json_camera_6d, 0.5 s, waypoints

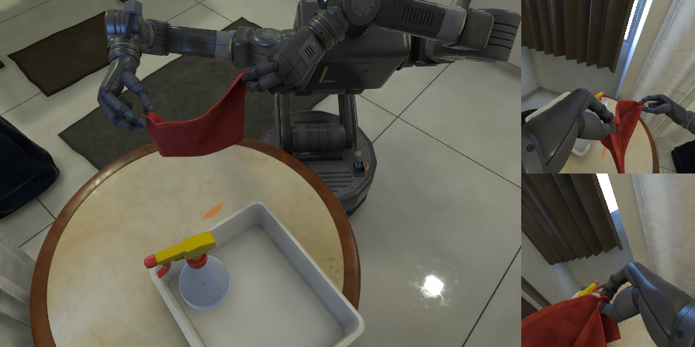R -227 -100 751, 60 80 1, -67 52 -53, 6, tips 12 28 124, 22 47 123, 6 50 122, -10 43 56, -22 42 51. L -19 -175 724, -76 27 59, 22 -75 63, 0, tips 14 -37 126, 23 -48 125, 7 -50 126, -10 -43 56, -22 -42 51. Camera 1581, 0 -57 -82
{"right": {"position": [-0.227, -0.100, 0.751], "rotation": [0.430, -0.311, -0.847, -0.671, 0.518, -0.531], "gripper": 0.006, "thumb": [0.012, 0.028, 0.124], "index": [0.022, 0.047, 0.123], "middle": [0.006, 0.050, 0.122], "ring": [-0.010, 0.043, 0.056], "little": [-0.022, 0.042, 0.051]}, "left": {"position": [-0.019, -0.175, 0.724], "rotation": [-0.608, -0.608, -0.511, 0.223, -0.748, 0.625], "gripper": 0.000, "thumb": [0.014, -0.037, 0.126], "index": [0.023, -0.048, 0.125], "middle": [0.007, -0.050, 0.126], "ring": [-0.010, -0.043, 0.056], "little": [-0.022, -0.042, 0.051]}}

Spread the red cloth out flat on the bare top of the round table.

{"right": {"position": [-0.227, -0.100, 0.751], "rotation": [0.430, -0.312, -0.847, -0.671, 0.518, -0.531], "gripper": 0.001, "thumb": [0.013, 0.034, 0.124], "index": [0.022, 0.048, 0.123], "middle": [0.006, 0.051, 0.122], "ring": [-0.010, 0.043, 0.056], "little": [-0.021, 0.042, 0.051]}, "left": {"position": [-0.019, -0.175, 0.724], "rotation": [-0.607, -0.608, -0.511, 0.223, -0.748, 0.625], "gripper": 0.000, "thumb": [0.017, -0.058, 0.118], "index": [0.021, -0.040, 0.121], "middle": [0.006, -0.042, 0.121], "ring": [-0.010, -0.043, 0.056], "little": [-0.022, -0.042, 0.051]}}
